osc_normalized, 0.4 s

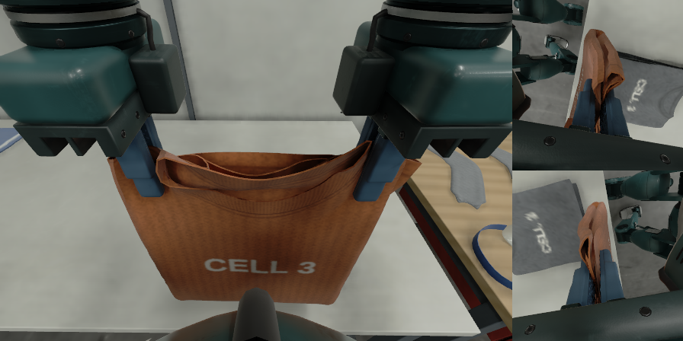R 263 -102 1185, 0 0 -100, -100 -1 0, 7. L 267 99 1186, 3 2 -100, 100 1 3, 7. Base. Head 0 42. Camera 113 0 1335, 74 0 -67, 0 -100 0

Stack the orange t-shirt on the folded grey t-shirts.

[0.000, 0.000, 0.000, 0.000, 0.000, 0.000, 0.91, 0.000, 0.000, 0.000, 0.000, 0.000, 0.000, 0.91, 0.221, -0.252, 0.001, 0.000, 0.000]
